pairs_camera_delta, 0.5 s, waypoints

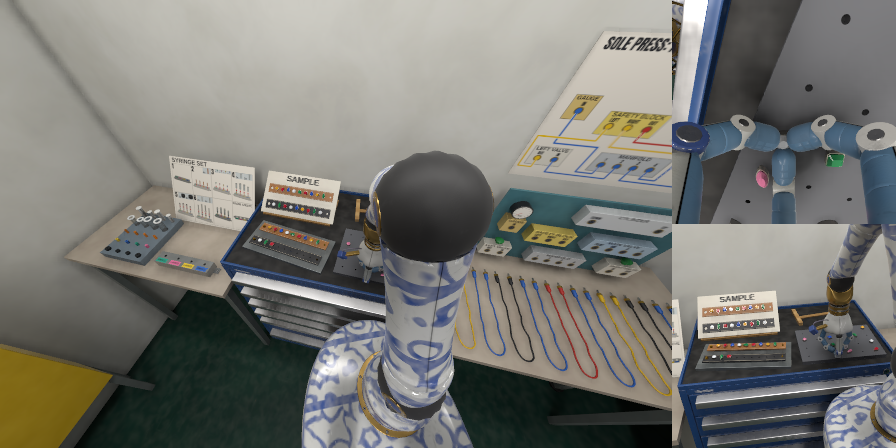R 106 151 710, 0 67 74, 35 -70 63, 8, tips 0 -12 133, 10 6 133, -11 6 133. Base. Camera 1605, 0 -67 -74

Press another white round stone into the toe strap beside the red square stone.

position x=-14 y=-24 z=-21 rotation rx=+0.0 ry=+0.7 rz=+0.8 grip=-8 thumb thumb_x=+0 thumb_y=+3 thumb_z=-2 index index_x=-3 index_y=-2 index_z=-3 middle middle_x=+5 middle_y=-3 middle_z=-3 | base forward=+0 left=+0 turn_left=+0.0
